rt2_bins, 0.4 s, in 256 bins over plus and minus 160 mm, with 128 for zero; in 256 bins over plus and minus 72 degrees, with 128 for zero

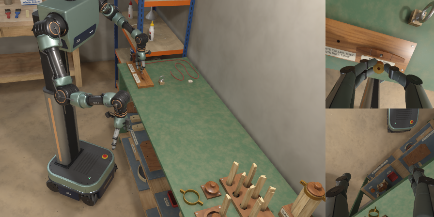R 530 -364 190, 0 0 -100, 0 100 0, 126, tips 0 -75 146, 12 74 147, -12 74 147. L 300 421 101, 0 0 -100, 78 -62 0, 15, tips 0 17 144, 12 -14 146, -12 -18 146. Base. Camera 1008 -1326 1246, -22 75 -62, 93 34 9

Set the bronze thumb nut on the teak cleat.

0 128 128 128 128 128 128 0 128 128 128 128 128 128 128 128 128 137 136 121 128 128 142 254 128 128 128 128 128 128 128 128 128 128 128 128
